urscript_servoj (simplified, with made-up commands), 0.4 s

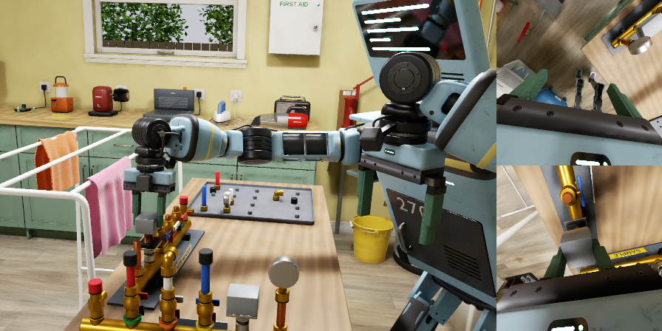R joints 115 28 -65 43 -105 97 141, 694 -327 164, 9 11 -99, -78 62 0, 45. L joints 133 39 -72 96 -75 116 -118, 487 209 323, 0 0 -100, 0 -100 0, 110. Torso joints 384. Base. Camera 984 629 556, -49 -84 -25, -87 50 4
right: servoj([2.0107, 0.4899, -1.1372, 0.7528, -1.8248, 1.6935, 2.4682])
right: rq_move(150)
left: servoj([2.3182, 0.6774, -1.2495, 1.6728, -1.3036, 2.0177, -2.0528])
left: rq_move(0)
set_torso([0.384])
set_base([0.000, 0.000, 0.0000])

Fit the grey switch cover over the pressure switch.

right: servoj([2.0031, 0.4918, -1.1401, 0.7523, -1.8275, 1.6880, 2.4682])
right: rq_move(177)
